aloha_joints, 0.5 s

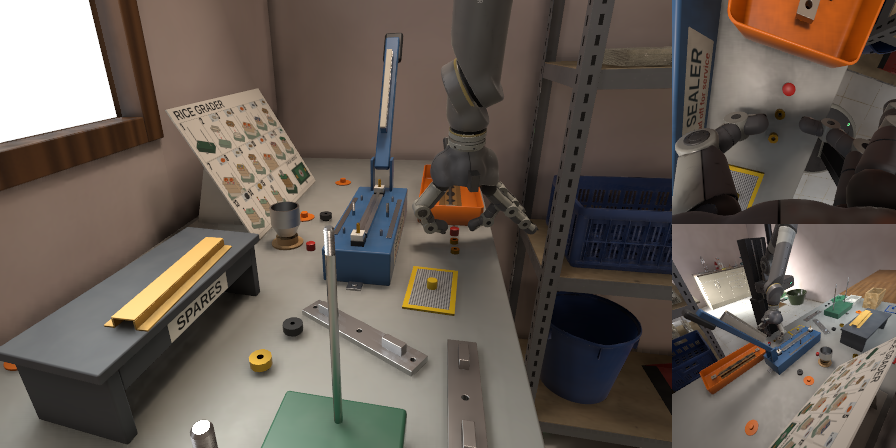R joints 9 43 -39 129 56 20 71, 339 -344 30, -3 -21 -98, -99 -11 5, 38, tips 0 -32 158, 30 125 157, 0 29 160, -30 124 157. Torso joints 786. Base. Camera 482 397 356, 11 -91 -39, -99 -11 -4
[0.159, 0.755, -0.687, 2.244, 0.986, 0.349, 1.233, 0.25, 0.000, -0.032, 0.158, 0.030, 0.125, 0.157, 0.000, 0.029, 0.160, -0.030, 0.124, 0.157, 0.786, 0.000, 0.000, 0.000]

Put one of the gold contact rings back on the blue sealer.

[0.237, 0.788, -0.593, 2.229, 1.076, 0.281, 1.179, 0.04, 0.000, -0.015, 0.158, 0.030, 0.124, 0.157, 0.000, 0.014, 0.160, -0.030, 0.124, 0.157, 0.786, 0.000, 0.000, 0.000]
